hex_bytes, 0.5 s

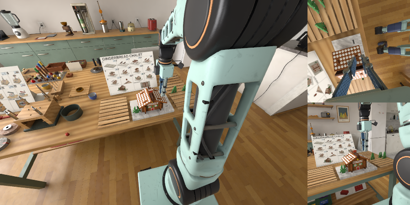R 52 401 479, -1 100 -1, 28 -1 -96, 20. Base. Camera 1386, 0 72 70, 100 0 0

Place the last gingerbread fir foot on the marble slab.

D6F5B685380B812807DA7800800800
